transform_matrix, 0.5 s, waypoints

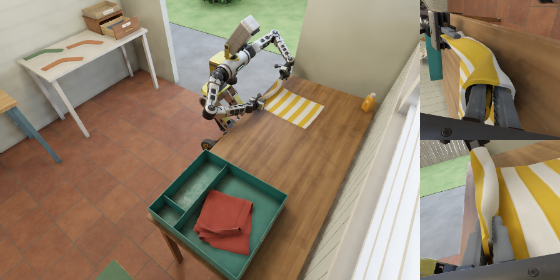R 347 -39 35, 6 96 -27, 100 -6 -1, 8. L 354 188 47, 5 -88 -46, 12 47 -88, 11. Base. Camera 944 -1368 1180, -44 51 -74, 79 61 -5
right matrix: 0.025 0.998 0.057 0.347 0.265 -0.062 0.962 -0.039 0.964 -0.009 -0.266 0.035; gripper: 0.008
left matrix: -0.991 0.122 0.050 0.354 0.013 0.466 -0.885 0.188 -0.132 -0.876 -0.463 0.047; gripper: 0.011
base: 0.000 0.000 0.000

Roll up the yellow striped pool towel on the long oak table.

right matrix: 0.024 0.998 0.057 0.347 0.266 -0.061 0.962 -0.054 0.964 -0.008 -0.267 0.036; gripper: 0.007
left matrix: -0.992 0.116 0.050 0.354 0.010 0.467 -0.884 0.192 -0.126 -0.877 -0.464 0.047
